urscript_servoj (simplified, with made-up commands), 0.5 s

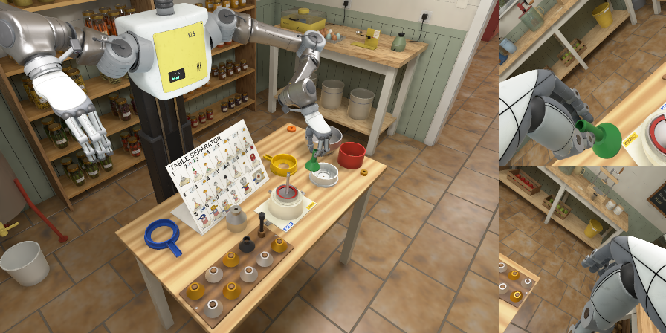R joints 44 129 -38 127 107 -47 28, 470 -506 579, 0 0 -100, 100 0 0, 104, tips 9 -10 133, 25 112 135, 7 113 135, -11 113 131. L joints 52 60 -74 120 29 -64 75, 615 192 243, 0 0 -100, -99 17 0, 12, tips 16 -36 134, 25 -63 135, 7 -65 135, -11 -46 60. Torso joints 869. Base. Camera 1123 -687 971, -54 56 -63, 72 69 -1
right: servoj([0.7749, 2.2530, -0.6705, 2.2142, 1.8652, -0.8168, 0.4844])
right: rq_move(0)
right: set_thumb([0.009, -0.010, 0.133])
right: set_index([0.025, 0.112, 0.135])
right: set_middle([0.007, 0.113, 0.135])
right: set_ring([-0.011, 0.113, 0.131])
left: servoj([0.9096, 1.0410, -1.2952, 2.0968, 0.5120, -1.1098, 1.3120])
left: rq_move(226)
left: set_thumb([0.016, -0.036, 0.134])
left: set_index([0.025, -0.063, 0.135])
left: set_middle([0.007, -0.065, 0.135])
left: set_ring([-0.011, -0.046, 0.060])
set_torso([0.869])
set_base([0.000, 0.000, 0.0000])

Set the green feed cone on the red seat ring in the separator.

right: servoj([0.7751, 2.2536, -0.6715, 2.2154, 1.8648, -0.8149, 0.4850])
left: servoj([1.0055, 0.8702, -1.3141, 2.2187, 0.5182, -1.3840, 1.4519])
left: rq_move(255)
left: set_thumb([0.016, -0.048, 0.130])
left: set_index([0.024, -0.057, 0.134])
left: set_middle([0.006, -0.058, 0.133])
left: set_ring([-0.011, -0.046, 0.061])
